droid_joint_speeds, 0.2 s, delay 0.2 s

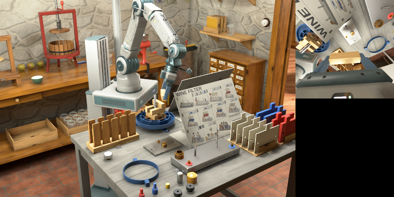R joints 25 19 -9 109 -13 61 -53, 392 -269 272, -25 -12 -96, 44 -90 0, 93. Torso joints 602. Base. Camera 943 -1775 882, -36 86 -37, 92 38 -2

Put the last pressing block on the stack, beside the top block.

[0.01, 0.02, 0.00, -0.02, 0.00, 0.00, -0.01, 0.24, 0.000, -0.150, -0.004, 0.32]
